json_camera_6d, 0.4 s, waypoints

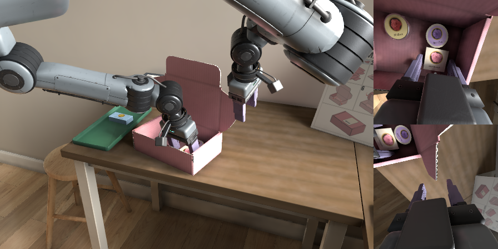R 164 -42 906, 13 66 74, 57 -66 49, 54. L -4 79 981, 20 71 67, 79 29 -54, 66. Base. Camera 1289, -1 -88 -48
{"right": {"position": [0.164, -0.042, 0.906], "rotation": [-0.813, -0.356, 0.460, 0.567, -0.662, 0.490], "gripper": 0.054}, "left": {"position": [-0.004, 0.079, 0.981], "rotation": [0.577, -0.638, 0.509, 0.792, 0.285, -0.540], "gripper": 0.066}, "base": [0.000, 0.000, 0.000]}

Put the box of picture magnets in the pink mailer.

{"right": {"position": [0.163, -0.043, 0.906], "rotation": [-0.813, -0.356, 0.460, 0.567, -0.662, 0.490], "gripper": 0.054}, "left": {"position": [-0.024, 0.011, 0.961], "rotation": [0.577, -0.638, 0.509, 0.792, 0.286, -0.539], "gripper": 0.093}, "base": [0.000, 0.000, 0.000]}
